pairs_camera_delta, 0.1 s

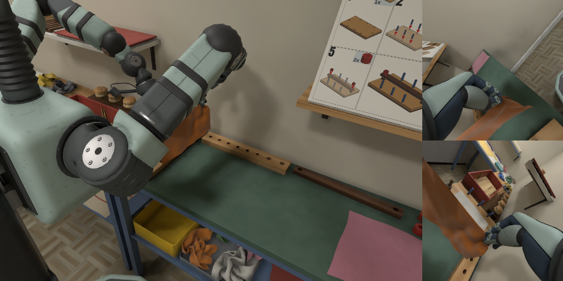R -35 -129 993, -2 81 59, -83 -34 44, 0, tips 12 35 105, 18 45 106, 2 41 105, -11 38 102. L -148 -33 854, -2 82 58, -83 -33 44, 0, tips 13 -33 105, 19 -41 105, 4 -40 106, -11 -39 102. Base. Camera 694, 2 -81 -58

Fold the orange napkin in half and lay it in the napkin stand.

R: position x=-2 y=-16 z=+7 rotation rx=+0.1 ry=+0.0 rz=+0.0 grip=+1 thumb thumb_x=+4 thumb_y=+32 thumb_z=-15 index index_x=-2 index_y=-20 index_z=-9 middle middle_x=+2 middle_y=-8 middle_z=-4 ring ring_x=+0 ring_y=+0 ring_z=+0 | L: position x=-3 y=-15 z=+5 rotation rx=+0.0 ry=-0.1 rz=+0.1 thumb thumb_x=+3 thumb_y=-27 thumb_z=-13 index index_x=-3 index_y=+14 index_z=-6 middle middle_x=+0 middle_y=+9 middle_z=-5 ring ring_x=+0 ring_y=+0 ring_z=+0 | base forward=+0 left=+0 turn_left=+0.0
